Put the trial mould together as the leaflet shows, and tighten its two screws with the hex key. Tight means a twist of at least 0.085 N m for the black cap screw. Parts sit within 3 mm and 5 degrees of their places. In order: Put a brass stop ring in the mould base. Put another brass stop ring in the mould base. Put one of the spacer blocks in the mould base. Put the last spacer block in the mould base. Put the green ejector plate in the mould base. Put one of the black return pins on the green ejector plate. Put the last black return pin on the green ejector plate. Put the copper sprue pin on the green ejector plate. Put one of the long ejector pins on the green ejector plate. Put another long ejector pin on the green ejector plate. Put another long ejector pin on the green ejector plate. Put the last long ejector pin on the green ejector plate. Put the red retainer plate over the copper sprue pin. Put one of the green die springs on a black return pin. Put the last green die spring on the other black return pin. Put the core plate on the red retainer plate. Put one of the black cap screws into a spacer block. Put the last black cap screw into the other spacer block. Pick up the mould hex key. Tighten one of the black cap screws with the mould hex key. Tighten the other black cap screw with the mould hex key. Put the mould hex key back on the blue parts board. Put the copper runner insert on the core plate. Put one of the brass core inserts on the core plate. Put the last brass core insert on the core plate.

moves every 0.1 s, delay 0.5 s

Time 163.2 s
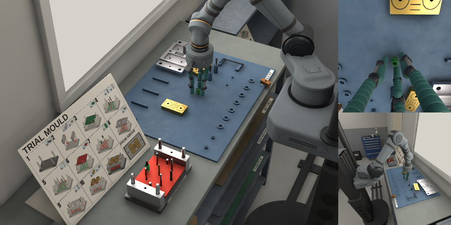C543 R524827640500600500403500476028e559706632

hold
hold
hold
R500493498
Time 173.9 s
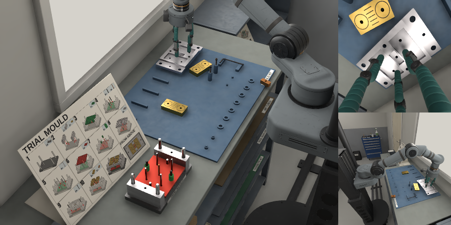C543 R508821697500600499453499412053e550725661

hold
hold
hold
hold
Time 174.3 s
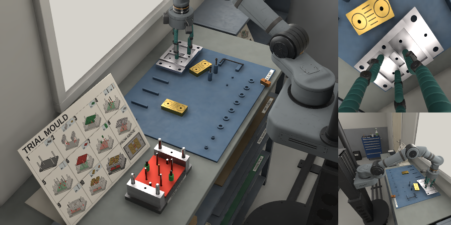C543 R508823697500600499453499412053e550727662

hold
hold
hold
R500492497
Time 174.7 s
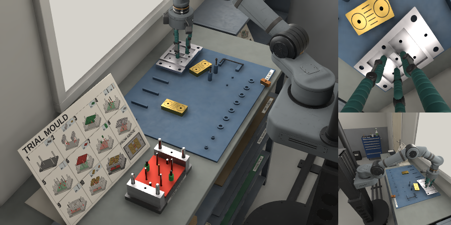C543 R508824697500600499453499412038e549727662

R500483492
R499476478e509479485
R500472462
R500476451
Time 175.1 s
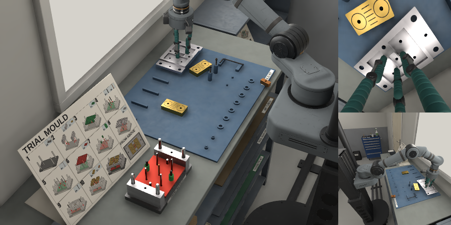C543 R508824697500600499453499412038e549727662

R500483447
R500488444499500500500
R500489444
R500488444
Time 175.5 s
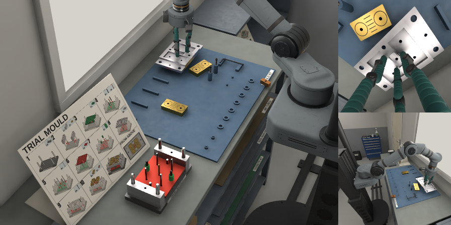C543 R508817690500600500453500412038e551722659

R499489444
R498489445
R497489445
R496489445
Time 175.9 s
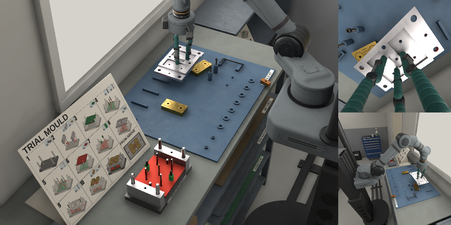C543 R507811667499600500453500412038e555709645

R495490445
R493489445
R491489446e495500475
R490489446
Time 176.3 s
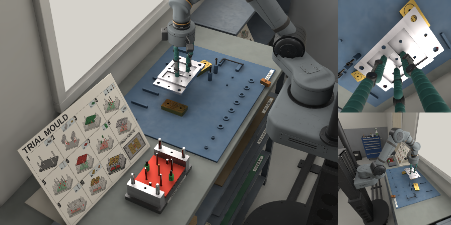C543 R507807642500600500453500412038e556702632

R489489446
R487489446
R486490447
R485490448
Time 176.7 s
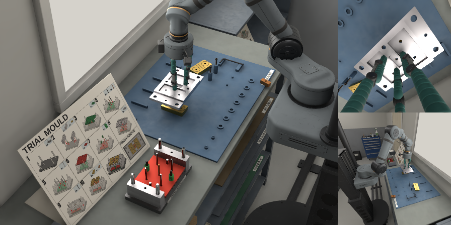C543 R503802615500600500453500412038e555699616

R484489448
R483489448
R482489448
R482491448
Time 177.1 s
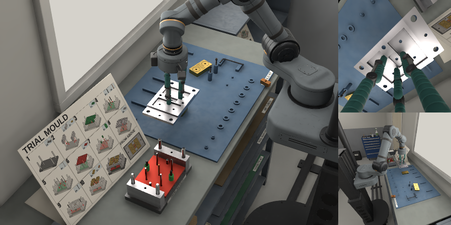C543 R498799594501600500453500412038e551699607

R483493448
R484497451499499501500
R485503456
R490508471499500501500
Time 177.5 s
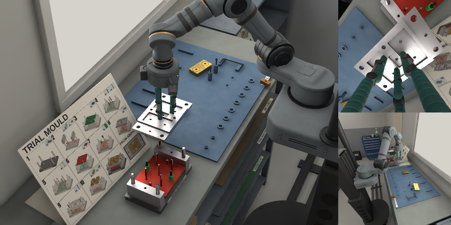C543 R491795571501600500453501412038e543701594

R495510486
R498505497
hold
R501498501
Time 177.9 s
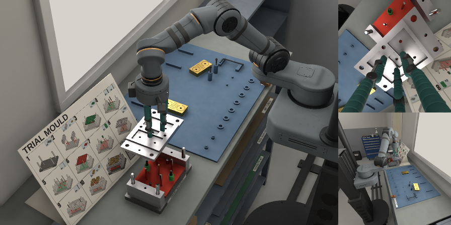C543 R483794549501600500453500411038e535707578

R501498500
R501498499
R505498494
R509499487
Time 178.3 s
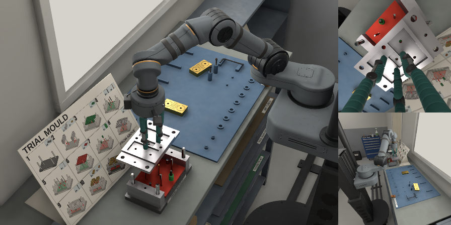C543 R481798543501600499453500412038e531711571

R514500479
R516500476499500500500
R514500479
R510499486
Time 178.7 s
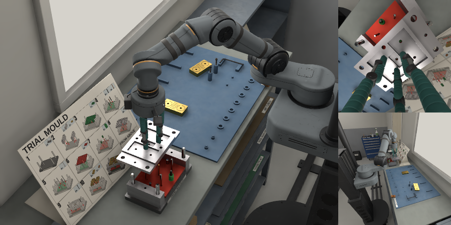C543 R481798542501600499453500412038e531711572

R507499493
hold
hold
hold
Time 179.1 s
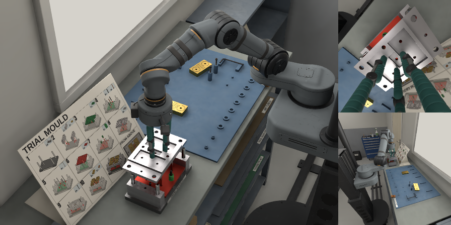C543 R487800533500600499453499412038e533711568

R500499500
R500501500
R500502500
R501503500
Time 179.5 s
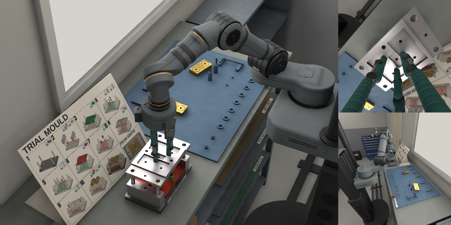C543 R489800530501600499453499412038e535710565

R501503500
R501503500
R500503500
R500503500
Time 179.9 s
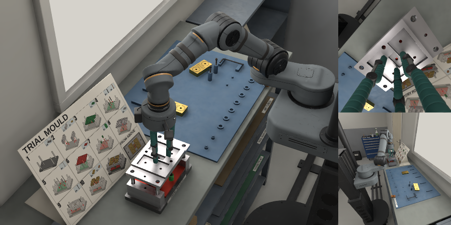C543 R489801530501600499453499412038e534711565

R501503500
R501502500
R501502500e499505501
R501503500
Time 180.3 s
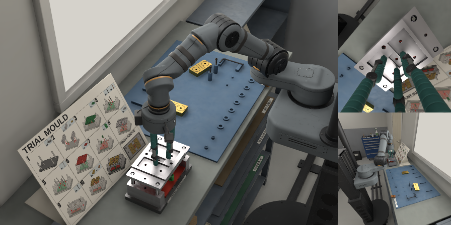C543 R489804530500600499453499412038e534712565

R501503500
R501503500
R501503500
R501503500
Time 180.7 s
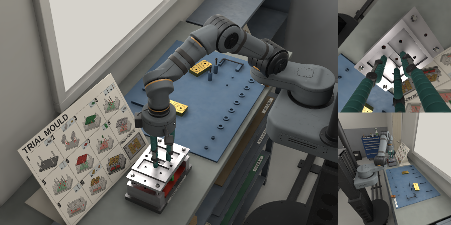C543 R489806530500600499453499412038e534713565

R500503500
R501503500
R501503500
R501501500
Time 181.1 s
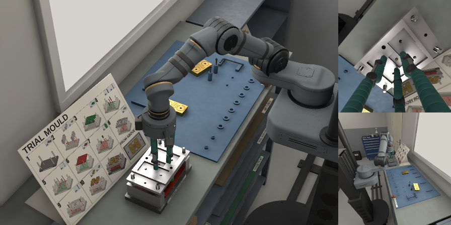C543 R489809530500600499453499412038e533715565

hold
hold
R500501500499500499510
R500501500499500499509
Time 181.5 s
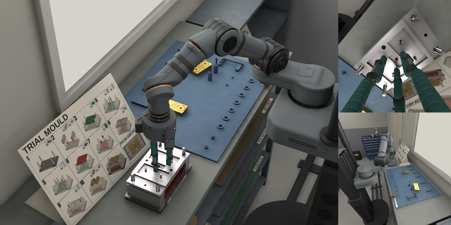C543 R489811530500600499453499412038e533716565

hold
hold
R500498501
R500491501
R501482503
